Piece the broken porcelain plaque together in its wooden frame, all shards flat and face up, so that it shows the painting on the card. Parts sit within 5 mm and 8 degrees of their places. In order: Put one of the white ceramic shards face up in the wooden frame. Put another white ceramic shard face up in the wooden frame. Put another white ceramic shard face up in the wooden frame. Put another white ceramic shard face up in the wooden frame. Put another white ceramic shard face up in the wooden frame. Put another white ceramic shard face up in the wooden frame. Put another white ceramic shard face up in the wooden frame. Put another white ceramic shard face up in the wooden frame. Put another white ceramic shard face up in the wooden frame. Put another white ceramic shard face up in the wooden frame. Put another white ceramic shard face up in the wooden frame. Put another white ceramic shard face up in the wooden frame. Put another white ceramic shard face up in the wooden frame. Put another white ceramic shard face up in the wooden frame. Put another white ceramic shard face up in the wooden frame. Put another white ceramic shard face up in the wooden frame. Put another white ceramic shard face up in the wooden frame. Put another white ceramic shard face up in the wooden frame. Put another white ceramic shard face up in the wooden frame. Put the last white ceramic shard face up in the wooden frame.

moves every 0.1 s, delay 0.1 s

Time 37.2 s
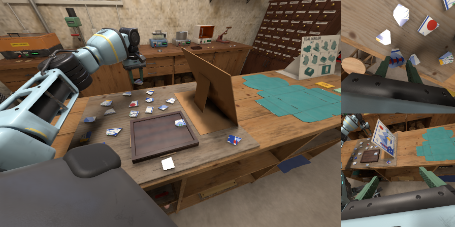C541 R628498257466564568589500545110e617518174 L450578404499600501417500445044e421538335 E538541

hold
hold
B500500501
B498501508
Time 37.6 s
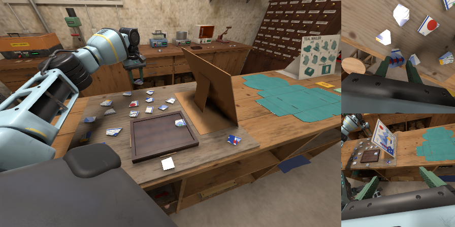C541 R628499257466564568589500545110e617518174 L450578404499600501417500445044e421538335 E538541

B495502522
B491504539
B488506553
B486507563
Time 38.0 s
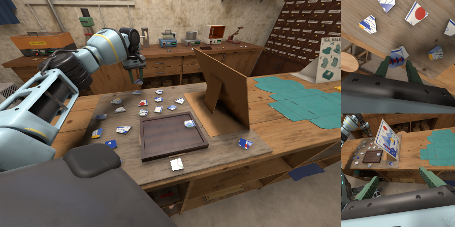C541 R628499257465564568589500545110e617518174 L450578404499600501417500445044e421538335 E538541

B485507569
B484507571
B485507569
B486506562
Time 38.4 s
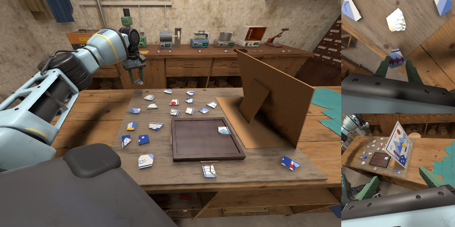C541 R628499257466564568589500545110e617518171 L450579404499600501417500445044e425538336 E538541

B488505552
B491504539
B495503524
hold
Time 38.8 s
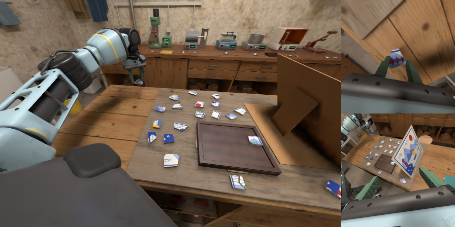C541 R628498257466565568589500545110e617518173 L450578404500600501416500445044e423538336 E538541

hold
hold
hold
hold
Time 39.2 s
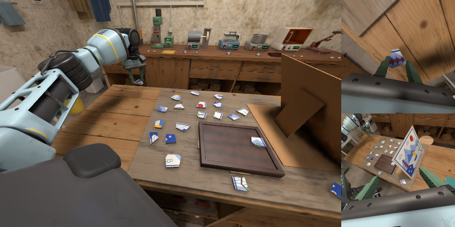C541 R628499257466564568589500545110e616518174 L450578404499600501416500445044e421538335 E538541

hold
hold
hold
E496500
E477500
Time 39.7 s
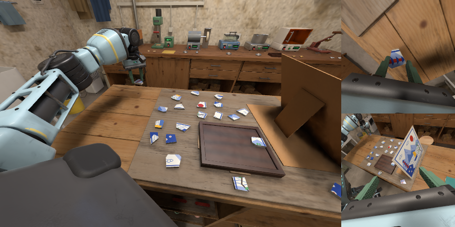C541 R628499257465564568589500545110e617518174 L450578404499600501417500445044e421538335 E538541

E447500
E418500
E404500
E413500
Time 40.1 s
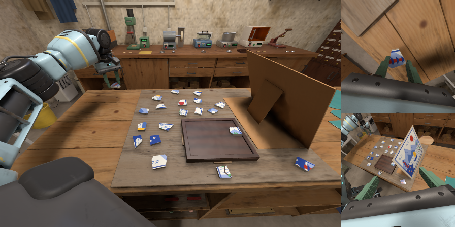C541 R618499286451564559577500564110e626518202 L411578389499600501431500427044e399538314 E525541

E441500
hold
hold
hold
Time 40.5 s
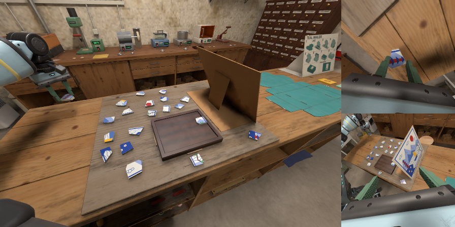C541 R600499314438564544558500581110e628518235 L373579361499600500452500412044e380538286 E510541

hold
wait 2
L500499500500500501500
L501498500501499501500
L510497497501491501500
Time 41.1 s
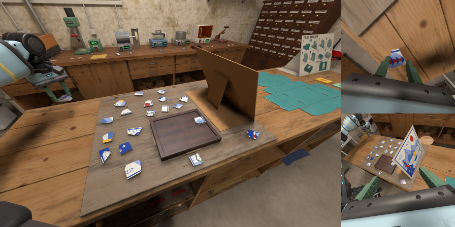C541 R599499314438564544558500582110e628518235 L373578361498600501453500412044e379538285 E510541

L522496494501482500500
L533498490500472500500
L540500488500465499500
L545500487501462499500
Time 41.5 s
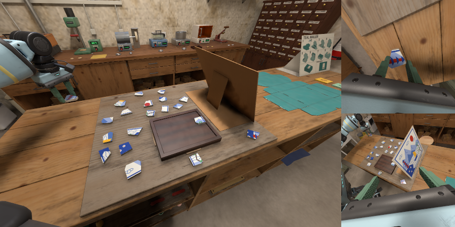C541 R599499314438564544558500582110e628518235 L384577358497600500482500402044e377539283 E510541

L546500486501461499500e498500499
L546500485500461499500e501498501
L547500486500460499500e504497504
L547500486500460499500
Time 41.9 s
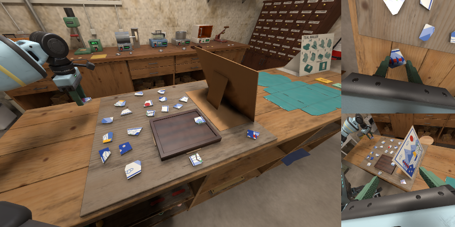C541 R599499314438564544558500582110e628518236 L403577352498600499539500408044e377539283 E510541

L548499486501459499500
L549500485501459499500
L549500485501458499500e512496511
Re500499500 L549500486501458499500e513487509
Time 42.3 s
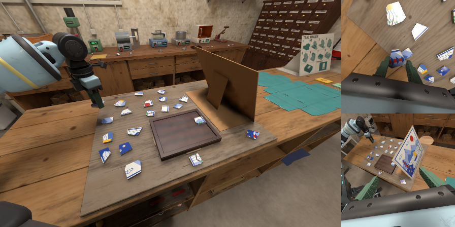C541 R599499314438564544558500582110e628518235 L427577345499600499588501453044e381539287 E510541

L549500486501457499500e515480508
L550500485501456499500e518483510
L551500485501456499500e522489513
L551500485501456499500e524494514
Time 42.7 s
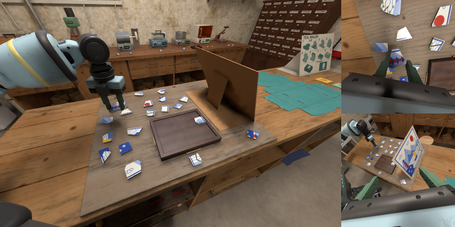C541 R599499314438564544558500582110e628518235 L445577339499600499600501508044e387533290 E510541

L551500485501456499500e525493513
L550499485501456499500e528492513
L551499485501456499500e533489513
L551500485501456499500
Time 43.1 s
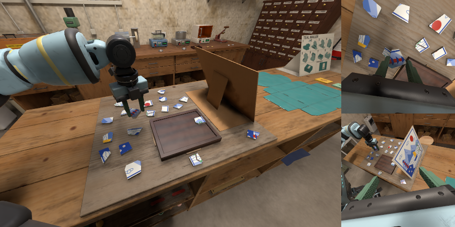C541 R599499314438564544558500582110e628518235 L467577333500600499575500566044e399529296 E510541

L551500485501457499500
L548505485501459499500
L539521488501466499500e530501508
L527533492500476500500
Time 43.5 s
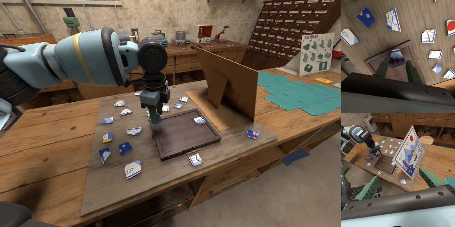C541 R599499314438564544558500582110e628518235 L490581326500600500517500598044e418526302 E510541

L513524496500487500500
L504509499
hold
hold
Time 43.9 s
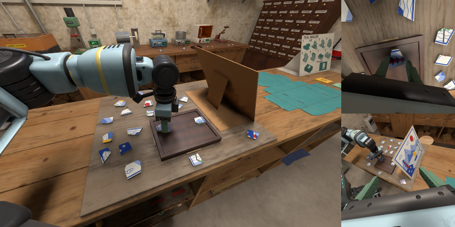C541 R599499314438564544558500582110e628518235 L494587325500600500506500600044e421529303 E510541

L499501499
L499503499500500499500
L499507499
L500510499
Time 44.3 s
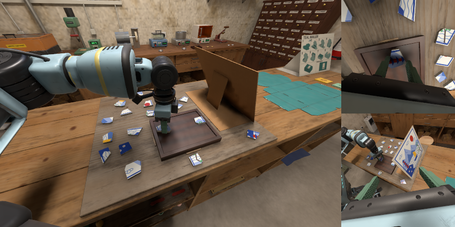C541 R599499314438564544558500582110e628518235 L493588325501600500506500600044e420529303 E510541

L500508499
hold
L499500500
hold
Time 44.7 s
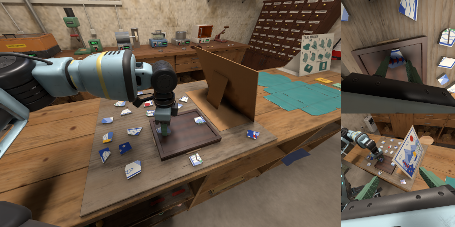C541 R599499314438564544558500582110e628518235 L493591324501600500506500600044e420531303 E510541

hold
hold
L500500500500500500510
L500500500500500500506
hold
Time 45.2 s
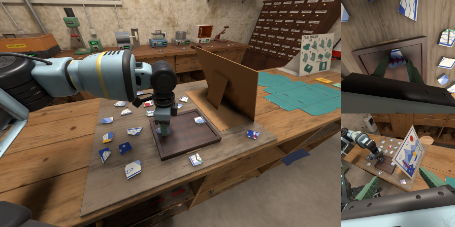C541 R599499314438564544558500582110e628518235 L493591324501600500506500600050e420531303 E510541

hold
L500496500500500501500
L500488500
L497485504500506501503
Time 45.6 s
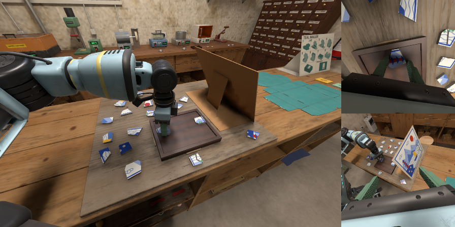C541 R599499314438564544558500582110e628518235 L493589324500600500506500600050e420530303 E510541

L493488510500515501500
L488493519500526500500
L483498527500537500500
L481500531499543501500
